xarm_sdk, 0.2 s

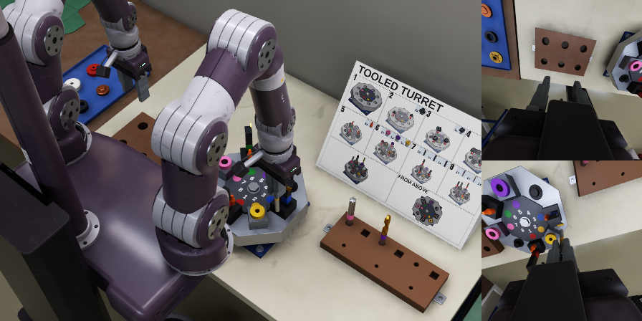R 330 -158 221, 0 -2 -100, -9 -100 2, 9. L 331 273 258, 0 0 -100, 1 -100 0, 45. Base. Camera -342 -682 1362, 46 43 -77, 64 -76 -4
right.set_servo_cartesian([329.7, -158.0, 220.7, 179.0, -0.2, -5.2])
right.set_gripper_position(77)
left.set_servo_cartesian([331.1, 272.8, 257.8, 179.8, 0.1, 0.3])
left.set_gripper_position(405)
base.move(0.0, 0.0, 0.0)

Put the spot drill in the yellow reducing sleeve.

right.set_servo_cartesian([312.3, -123.4, 219.6, 179.6, 0.2, -0.5])
right.set_gripper_position(4)
left.set_servo_cartesian([331.0, 273.1, 257.8, 179.8, 0.1, 0.3])
